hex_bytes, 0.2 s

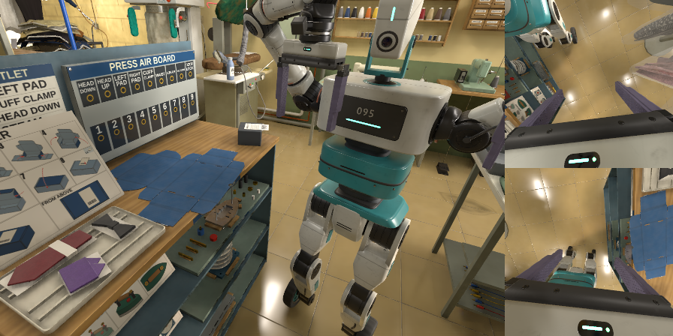R 130 202 609, 0 100 0, -75 0 67, 128. L 440 187 332, 0 100 0, 75 0 -67, 128. Base. Camera 525, 1 49 87, 100 -3 0

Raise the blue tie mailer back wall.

8008008008008008000007F97F58018008008000008937F36FA
